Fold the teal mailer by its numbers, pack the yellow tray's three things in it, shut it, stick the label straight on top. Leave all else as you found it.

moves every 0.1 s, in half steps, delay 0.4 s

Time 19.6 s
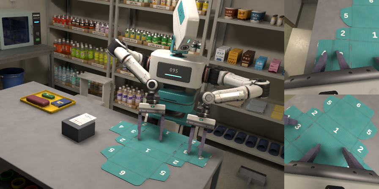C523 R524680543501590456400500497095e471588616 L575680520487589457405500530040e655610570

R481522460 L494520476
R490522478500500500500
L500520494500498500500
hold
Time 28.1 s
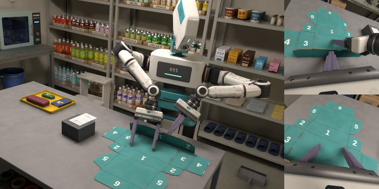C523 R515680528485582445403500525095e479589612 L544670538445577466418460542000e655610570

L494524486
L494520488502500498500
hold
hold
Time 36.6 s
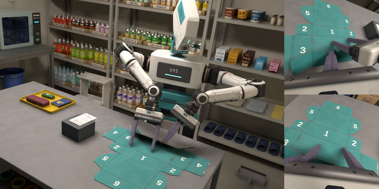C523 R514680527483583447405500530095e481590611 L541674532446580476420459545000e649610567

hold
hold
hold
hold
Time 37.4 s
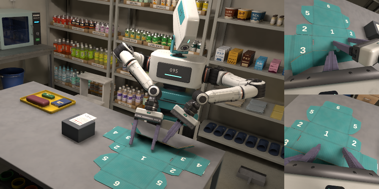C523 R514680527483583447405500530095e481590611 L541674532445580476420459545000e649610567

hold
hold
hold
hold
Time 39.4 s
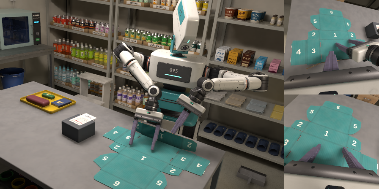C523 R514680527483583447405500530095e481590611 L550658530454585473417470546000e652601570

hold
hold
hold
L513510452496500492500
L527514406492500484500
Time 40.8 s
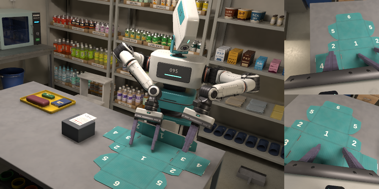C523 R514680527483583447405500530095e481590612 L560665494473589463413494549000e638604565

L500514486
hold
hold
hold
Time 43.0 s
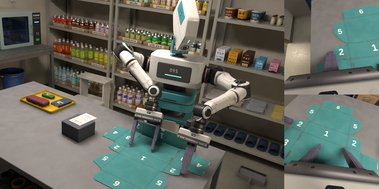C523 R514680527483583447405500530095e480590612 L558679485475587458413499549000e630611562

L486488504518502530500
L484490506518500530500
L482490506516500530500
L480490508516502530500
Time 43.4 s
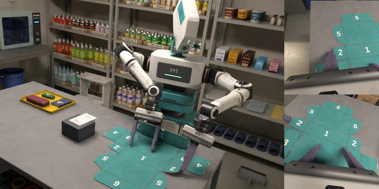C523 R514680527483583447405500530095e480590612 L557676485463586465414482548000e634614562

L478492508518502528500
L476492510518500528500
L472494512516500528500
L470498514514500524500
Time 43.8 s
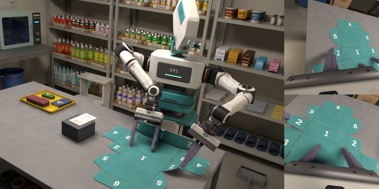C523 R514680527483583447405500530095e480590612 L555672486444579475421459545000e637619563

L466504516512502518500
L462510517510502512500
L460506517504500504500
L460502517498500496500
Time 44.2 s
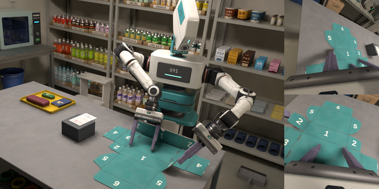C523 R514680527483583447405500530095e481590611 L552669488431570483430440539000e638623563

L460510517492500488500
L460518517492500484500
L462524519492500486500e486478496
L464526518494500488500
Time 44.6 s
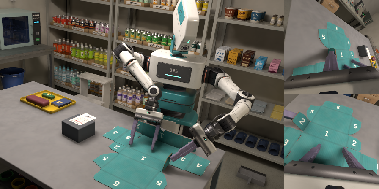C523 R514680527483583447405500530095e481590612 L545669492424564487436432536000e637626563

L468530516496500490500
L472534514498502494500
L482524506498502496500
L494512500500500498500
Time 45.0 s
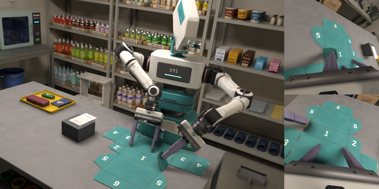C523 R514680527483583447405500530095e481590611 L535673497432571483429442540000e633621562

L498504498
L500500498500500500500
L508480496496500490500
L516456494494502482500
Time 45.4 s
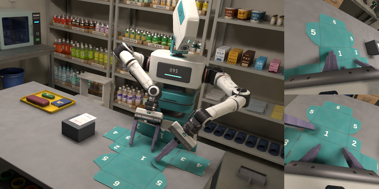C523 R514680527483583447405500530095e481590611 L531677500435574481427446542000e630621562

L518444494492502478500
L518446492492502476512
L516454484490502472500
L516464476488500470528
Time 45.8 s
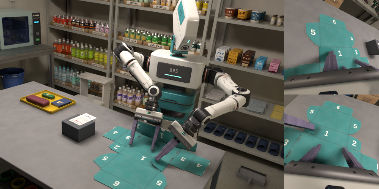C523 R514680527483583447405500530095e480590612 L531675500437575480425449542000e630619562

L516476470486500468500
L514482466486500468528
L512486466488500468500
L512488468488500470500
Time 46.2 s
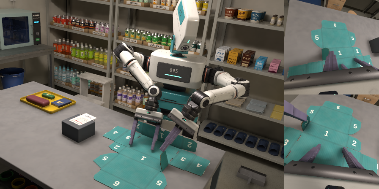C523 R514680527483583447405500530095e481590611 L536662498454585474417469547006e624605562

L508496478492500482500
L502500490
hold
hold
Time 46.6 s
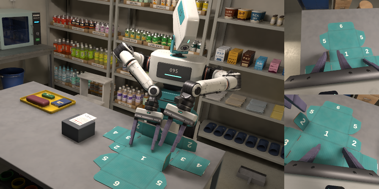C523 R514680527483583447405500530095e481590611 L539657492475590466413494549044e611600564

hold
hold
L498506496
hold
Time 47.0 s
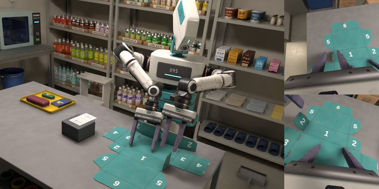C523 R514680527483583447405500530095e481590611 L540656490479591463413500549044e610600564

L498506498
hold
hold
hold
hold
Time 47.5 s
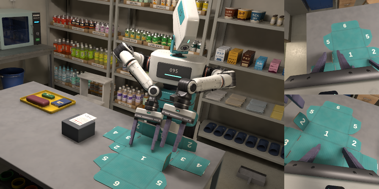C523 R514680527483583447405500530095e481590611 L540657490479591463413500549044e610600564

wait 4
L498530496502502498500
L500556496504502496496
L500568496504500496500
L500562496504500498500
L500540496
L500516496
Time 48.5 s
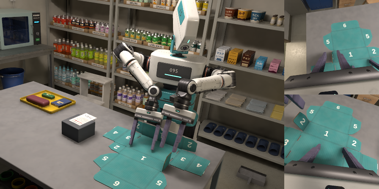C523 R514680527483583447405500530095e481590611 L540658490479591464413500549044e609601564

hold
L500504498500500500495
hold
L500502496500500500495
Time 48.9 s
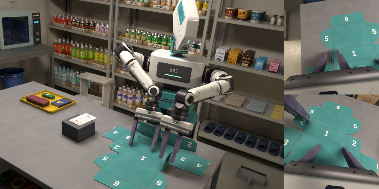C523 R514680527483583447405500530095e481590612 L540670490481592466413500550040e608606563

hold
L498504496500500500495
hold
L498504498502500500495
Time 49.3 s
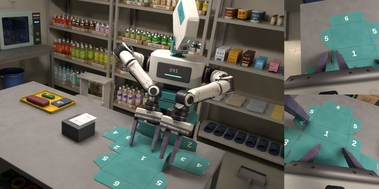C523 R514680527483583447405500530095e481590611 L540670490481592466413500550030e609606563

hold
L500504496500500500495
hold
L500504496500500498495
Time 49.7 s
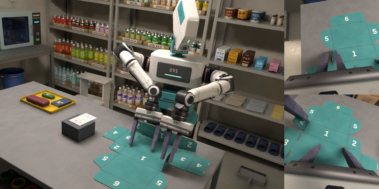C523 R514680527483583447405500530095e481590611 L540670490481592465413501550025e609606563

hold
L498504498502500500497
hold
L500504498500500500497
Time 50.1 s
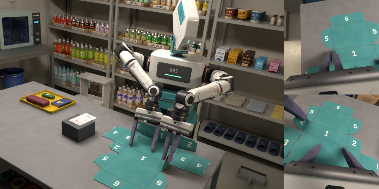C523 R514680527483583447405500530095e481590611 L540670490481592466413500550015e609606563

hold
L504502496498498500500
L508494504492498504500
L512486516482500508500
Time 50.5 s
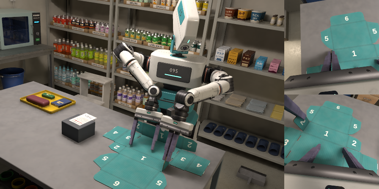C523 R514680527483583447405500530095e481590611 L539670490480592466413500550003e608606563

L518482524478500512505
L520480530478502512500e580466511
L518484534480504512500e570472513
L515488538482504510500e564480515
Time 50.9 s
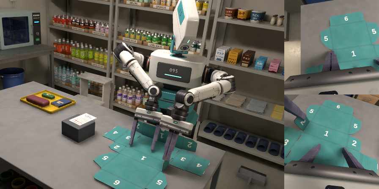C523 R515680527484583447404500529095e480590612 L540669491478590461413500549002e617603563

L515496538482504510505
L515502538484504510500
L515510540490504508500
L515518540494504504500
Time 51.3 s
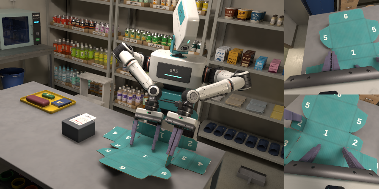C523 R515680527484583447404500528095e480590612 L544667496471579446412501548003e629599564

L515528540496504502500
L515538538498504500500
L516546534e514514502
L512552530e508510500
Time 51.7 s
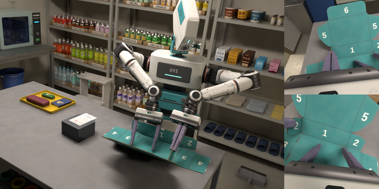C523 R515680527484583447404500528095e480590612 L548665503465567435412500548003e641599567

L506556518508504494500e502510498
L502558508510504492500
L496556500512502492500
L494552494510502492500
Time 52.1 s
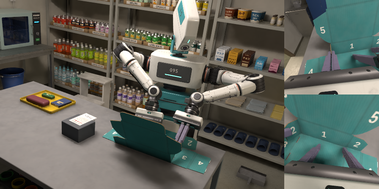C523 R515680527484583446404500528095e480590611 L552669511462562431412500548003e647604568

L496550494510502494500
L496548494510502494500
L498542496
hold
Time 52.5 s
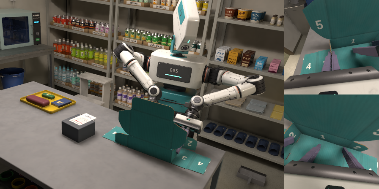C523 R515680527484583446404500529095e481590611 L553676513463565434413500549003e646606567

hold
R482496512504502496468
R464470523502504494460
R444464533498508490460
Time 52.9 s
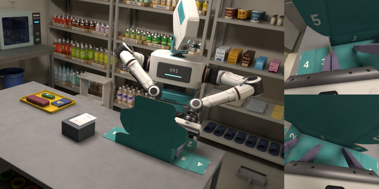C523 R515680527483583446405500530095e481590611 L552680512464568436413500550003e645606566

R429482547498510486460
R421494551498512484466e405500563
R421494551496512486460e407512567
R421496547496512486460e411522573
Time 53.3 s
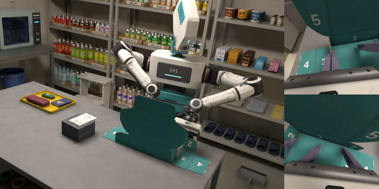C523 R511677529484583447405502531081e476588614 L552680512464568436413500550003e645606566

R420496533496512486460e417532575
R418500497494510486464
R425502459490508486500
R445504429490506490500
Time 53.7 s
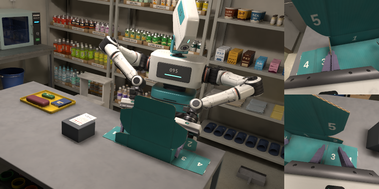C523 R493673542489583445409514540048e452588633 L552680512464568436413500550003e645606566

R473504416490502492500
R519504420e533510448
R555504441e545498443
R554506489500500500500e524492472
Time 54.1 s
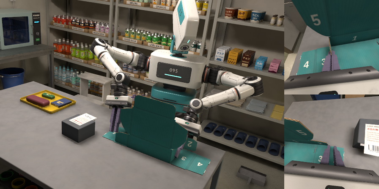C523 R476672540494580441415527545012e444595640 L552680512464568436413500550003e645606566

R534510534504498498500e496490510
R523510554506498496500
R529510552508498496500
R541508543508496496500
